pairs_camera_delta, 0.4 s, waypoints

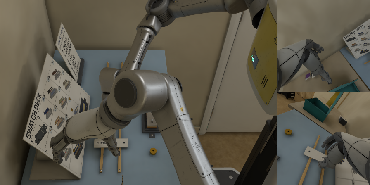R -103 167 1233, -3 70 71, -9 71 -70, 54, tips 13 16 134, 26 85 135, 7 86 136, -11 44 71. L -113 127 698, -2 69 73, 100 0 3, 104, tips 9 10 133, 25 -112 135, 6 -113 135, -11 -113 131. Base. Camera 1076, 2 -69 -73

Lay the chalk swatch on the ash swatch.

R: position x=-9 y=+17 z=+6 rotation rx=+0.0 ry=-4.4 rz=-4.8 grip=+1 thumb thumb_x=+0 thumb_y=+0 thumb_z=+0 index index_x=+0 index_y=+1 index_z=+0 middle middle_x=+0 middle_y=+0 middle_z=+0 ring ring_x=+0 ring_y=+0 ring_z=-1 | L: position x=+1 y=+0 z=+0 rotation rx=+0.1 ry=+0.0 rz=+0.0 | base forward=+0 left=+0 turn_left=+0.0
